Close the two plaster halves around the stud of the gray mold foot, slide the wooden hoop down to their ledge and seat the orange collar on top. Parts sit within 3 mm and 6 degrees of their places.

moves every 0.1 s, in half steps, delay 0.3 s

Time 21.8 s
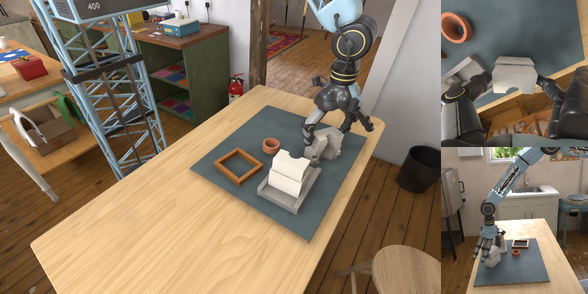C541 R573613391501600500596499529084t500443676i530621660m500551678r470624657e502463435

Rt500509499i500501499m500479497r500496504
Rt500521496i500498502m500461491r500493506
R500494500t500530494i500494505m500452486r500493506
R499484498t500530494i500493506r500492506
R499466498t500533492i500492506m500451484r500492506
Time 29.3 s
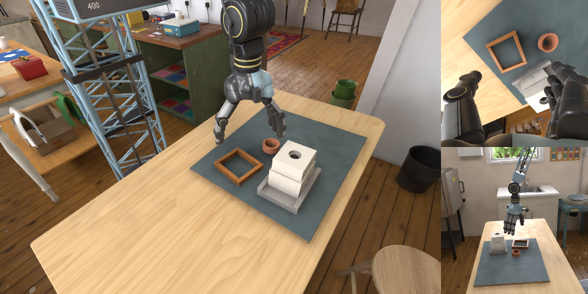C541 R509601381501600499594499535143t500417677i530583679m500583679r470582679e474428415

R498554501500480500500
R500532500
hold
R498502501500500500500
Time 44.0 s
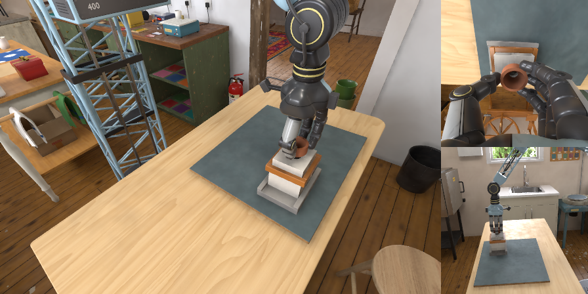C541 R542596363504600503561495579047t500463675i530518676m500533679r470516675e475441407

R500506500
R500508500
R500508500
R500506500
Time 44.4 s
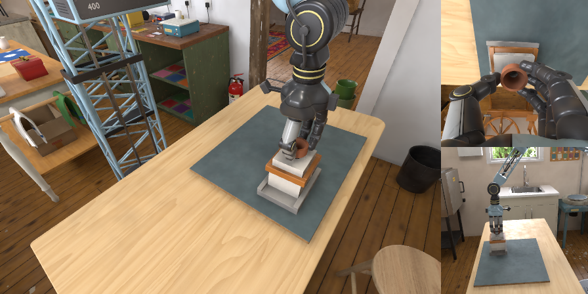C541 R542597363504600503561495579047t500463675i530518676m500533679r470516675e476442407

R500506500
R500506500
R500506500
R500504500
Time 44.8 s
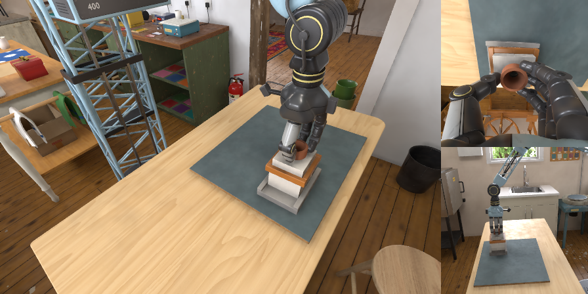C541 R542598363504600503561495579047t500463675i530518676m500533679r470516675e476443406

hold
hold
hold
hold
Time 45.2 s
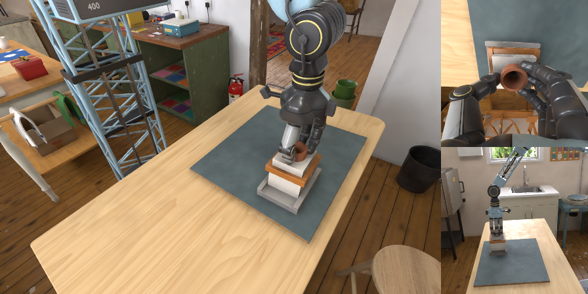C541 R542600363504600503561495579047t500463675i530518676m500533679r470516675e476444406

hold
R500502500t500514497i500496499m500484496r500497500
Rt500500499i500499500m500499500r500499500
Rt500499500i500501500m500501500r500501500
R498498501
R498480501t500500501i500502500m500501500r500502500
R498456501499500503500t500499500r500502500
R495430504t500496500i500506500m500504500r500506500
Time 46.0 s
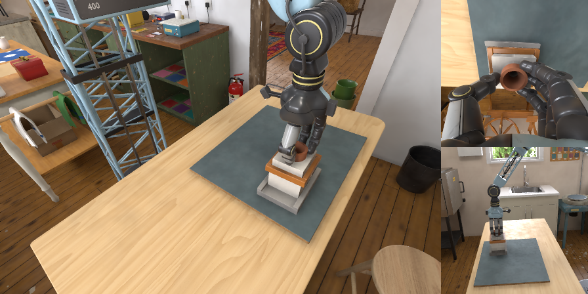C541 R542600363504600503561495579051t500460675i530519676m500535679r470517676e476444406

R488416512499500503500t500491500i500516501m500508499r500518501
R473414523497500503500t500487500i500525501m500509499r500526502
R460422533t500487500i500523501m500510499r500524502
R456436539499500503500t500488500i500518501m500510499r500518501
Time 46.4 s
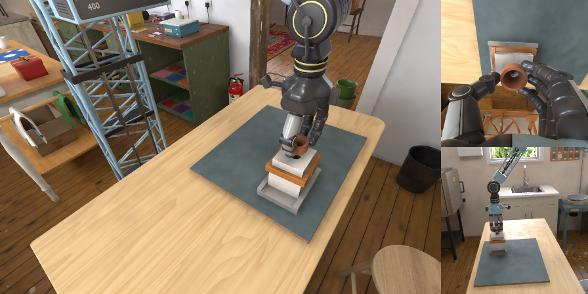C541 R542589364503600502561496579056t500458675i530523676m500537679r470521676e473433410

R455450537500500504500t500488501i500513501m500510500r500514501
R464466528500500504500t500488500i500512500m500511500r500512500
R476476521t500488500i500512500m500511500r500512500
R489488511t500491500i500510500m500509500r500509500
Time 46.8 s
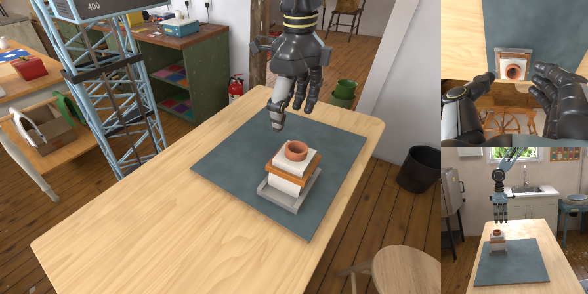C541 R533573371502600500561499579081t500444675i530548678m500549678r470548678e467417418

Rt500495500i500506500r500506500
hold
Rt500501500
Rt500502500
